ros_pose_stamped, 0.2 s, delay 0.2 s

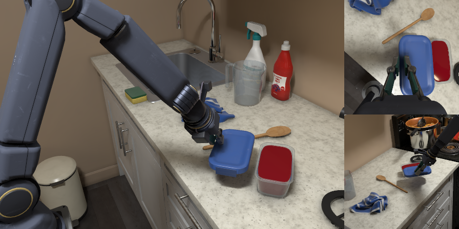R 578 99 104, 53 30 -79, 69 -70 20, 11. Camera 216 -477 564, 34 80 -49, 90 -42 -6
pose: {position: {x: 0.5781, y: 0.0991, z: 0.1037}, orientation: {x: -0.864, y: -0.388, z: -0.320, w: 0.030}}
gripper: {position: 0.0112}

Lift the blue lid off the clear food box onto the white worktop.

pose: {position: {x: 0.5624, y: 0.1101, z: 0.0482}, orientation: {x: -0.864, y: -0.389, z: -0.319, w: 0.032}}
gripper: {position: 0.0000}
